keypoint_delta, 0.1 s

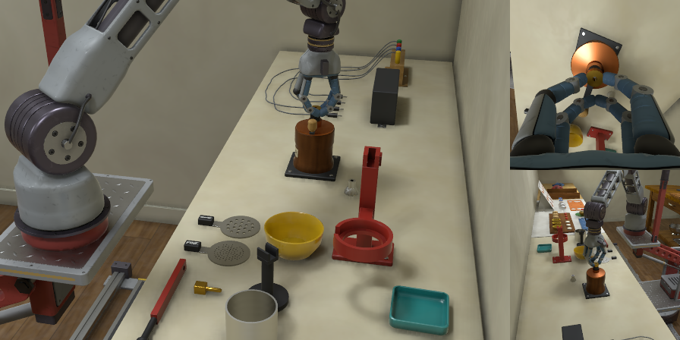R 147 633 1498, 0 100 0, 99 0 16, 19, tips 18 -17 146, 18 17 146, -18 5 142, -18 -5 142. Camera 1619, 0 47 88, 100 0 0

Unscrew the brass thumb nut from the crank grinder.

R509499504520500492481500510t500526487i500465481m500478487r500522487
